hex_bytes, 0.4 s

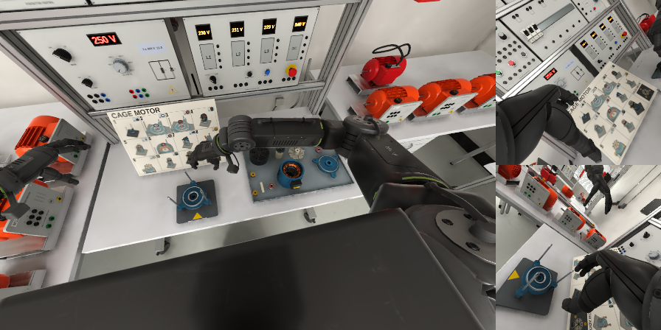R -138 472 268, -15 99 2, -99 -15 8, 50, tips 13 9 105, 20 71 106, 5 71 105, -8 34 55, -18 33 49. L -449 381 224, 10 91 41, -20 42 -88, 81, tips 13 10 103, 18 -89 104, 3 -90 105, -11 -90 102, -24 -88 86. Base. Camera 718, 0 87 50, 100 0 0

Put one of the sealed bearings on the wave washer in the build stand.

6014EB8396E2747B627868008048008007EF8008007F78018117FF7FE8057FF814800800800800800800000800800800800800800800800800800800800800800800800800800
